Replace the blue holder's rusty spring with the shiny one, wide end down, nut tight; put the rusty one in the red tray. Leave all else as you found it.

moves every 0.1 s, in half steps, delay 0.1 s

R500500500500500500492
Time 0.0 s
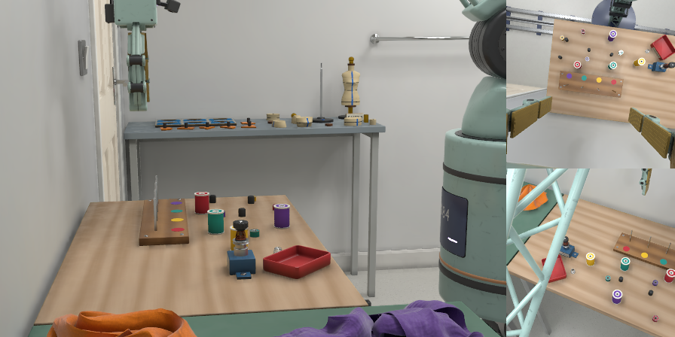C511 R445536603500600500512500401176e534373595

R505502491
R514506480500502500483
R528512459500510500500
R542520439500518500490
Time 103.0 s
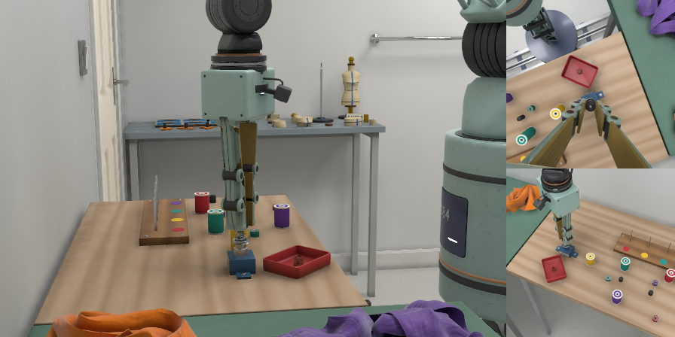C511 R498574529500600500460500408024e535379546

hold
hold
hold
hold
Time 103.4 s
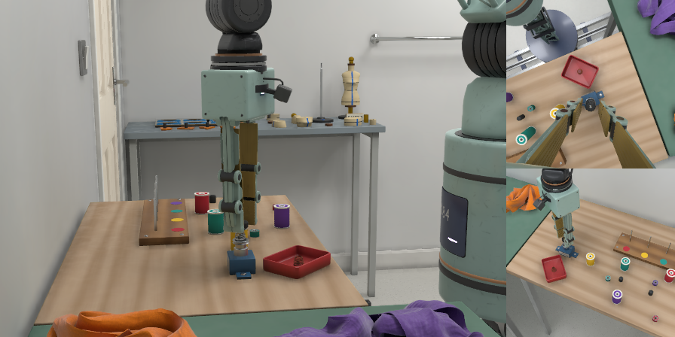C511 R498574529500600500461500408042e535379546

hold
R500490500
R500478500
R500456500
R500436500
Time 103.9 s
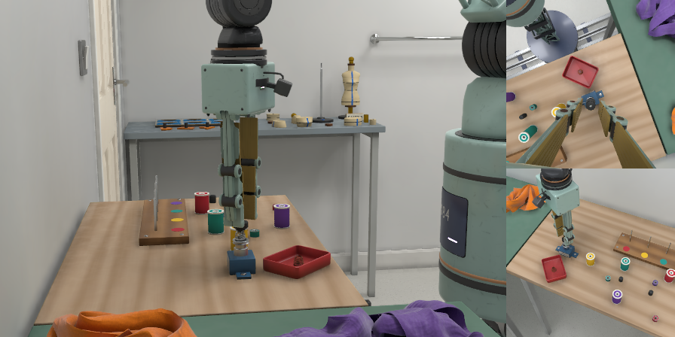C511 R498571529500600500461500408042e537377546

R502424500
R500424500
R500440500
R500458502
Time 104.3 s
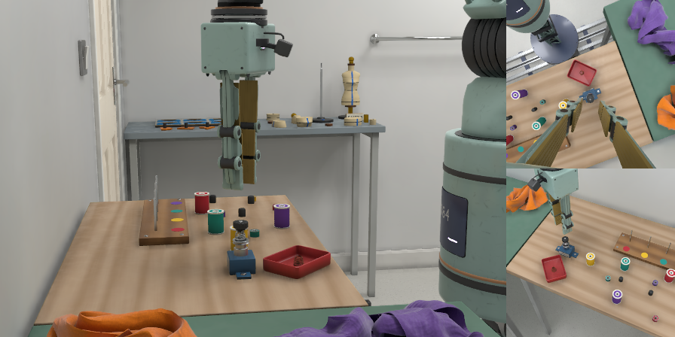C511 R498554529499600500461499408042e549367552

R500480500
R500494500
hold
hold
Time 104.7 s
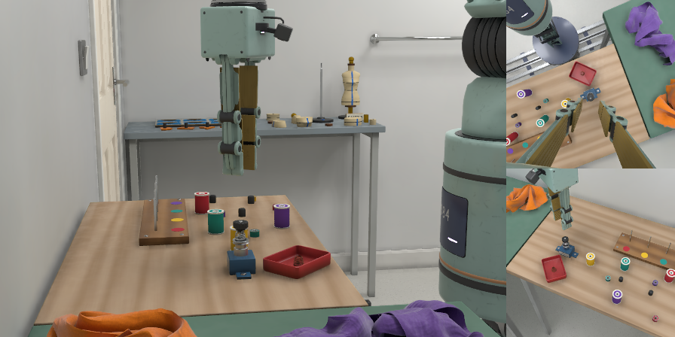C511 R498550529500600500461500408042e554364554

hold
hold
hold
hold
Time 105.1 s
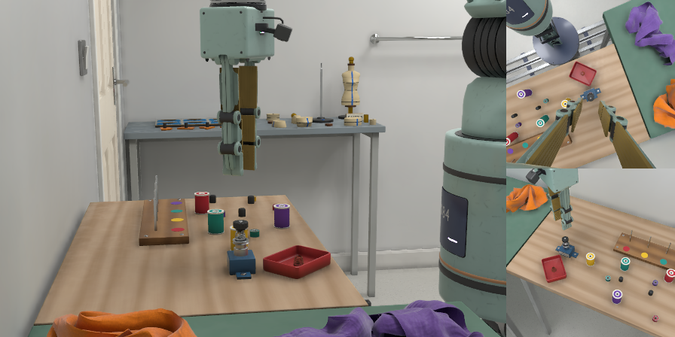C511 R498550529500600500461500408042e554365554

hold
hold
hold
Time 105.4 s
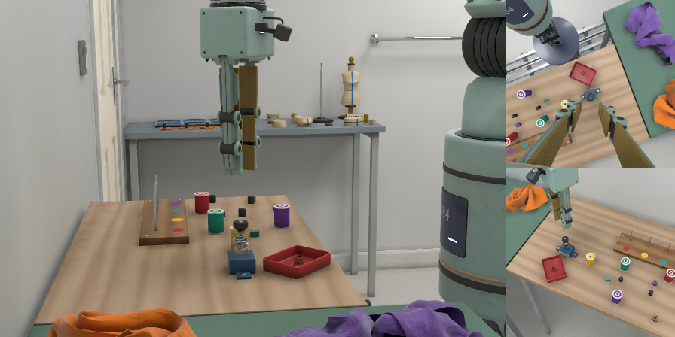C511 R498550529500600500461500408042e554365554

hold
hold
hold
hold
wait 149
done
